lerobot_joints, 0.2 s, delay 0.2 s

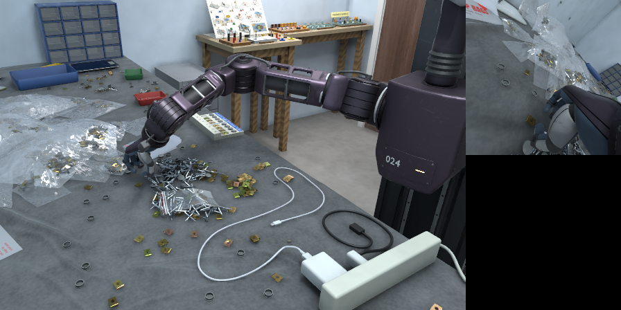R joints 108 64 -118 82 62 -80 94, 521 -480 27, 0 0 -100, 30 -95 0, 13, tips 14 22 91, 14 57 91, 6 37 62, -8 34 55, -18 33 50. Torso joints 443. Base. Camera 899 302 512, -59 -67 -45, -75 66 1
{"j1.pos": 108.1, "j2.pos": 64.2, "j3.pos": -118.3, "j4.pos": 81.9, "j5.pos": 61.9, "j6.pos": -80.0, "j7.pos": 94.0, "grip.pos": 16, "thumb_x.pos": 14.1, "thumb_y.pos": 21.7, "thumb_z.pos": 90.8, "index_x.pos": 14.4, "index_y.pos": 56.9, "index_z.pos": 91.2, "middle_x.pos": 5.5, "middle_y.pos": 36.6, "middle_z.pos": 62.2, "ring_x.pos": -8.2, "ring_y.pos": 33.9, "ring_z.pos": 55.3, "little_x.pos": -17.6, "little_y.pos": 33.1, "little_z.pos": 49.6, "t1.pos": 442.5, "forward.pos": 0.0, "left.pos": 0.0, "turn_left.pos": 0.0}

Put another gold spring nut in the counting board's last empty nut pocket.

{"j1.pos": 103.5, "j2.pos": 62.4, "j3.pos": -118.3, "j4.pos": 79.6, "j5.pos": 61.1, "j6.pos": -76.4, "j7.pos": 96.4, "grip.pos": 15, "thumb_x.pos": 13.7, "thumb_y.pos": 21.2, "thumb_z.pos": 90.8, "index_x.pos": 14.1, "index_y.pos": 56.5, "index_z.pos": 91.1, "middle_x.pos": 5.5, "middle_y.pos": 36.6, "middle_z.pos": 62.3, "ring_x.pos": -8.2, "ring_y.pos": 33.9, "ring_z.pos": 55.3, "little_x.pos": -18.3, "little_y.pos": 33.1, "little_z.pos": 49.1, "t1.pos": 442.6, "forward.pos": 0.1, "left.pos": 0.0, "turn_left.pos": 0.0}
